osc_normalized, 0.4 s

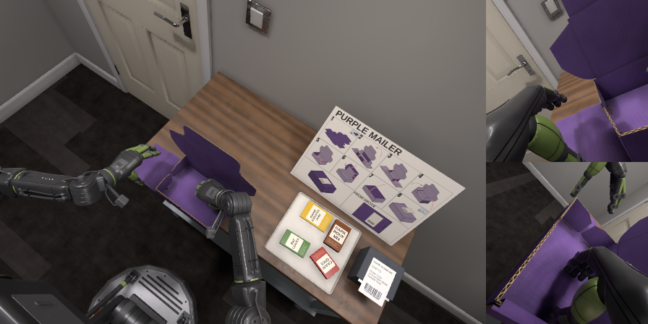R 532 -39 868, 12 0 -99, -1 100 0, 58, tips 15 10 125, 21 83 125, 4 84 126, -12 84 122, -27 86 109. L 492 188 923, 41 -12 -91, -91 -14 -39, 96, tips 15 11 124, 21 -104 125, 4 -104 125, -12 -105 122, -28 -104 103. Base. Camera 326 -237 1810, 38 19 -91, 57 -82 7

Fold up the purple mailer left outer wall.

[0.000, 0.000, 0.000, 0.000, 0.000, 0.000, -0.30, 0.000, 0.000, 0.000, -0.001, 0.006, 0.005, 0.000, 0.000, 0.000, 0.000, 0.000, 0.000, 0.000, 0.000, 0.000, -0.261, 0.040, -0.084, 0.553, -0.427, 0.340, -1.00, 0.000, 0.000, 0.000, 0.000, 0.000, 0.000, 0.000, 0.000, 0.000, 0.000, 0.000, 0.000, 0.000, 0.000, 0.000, 0.000, 0.000, 0.000]
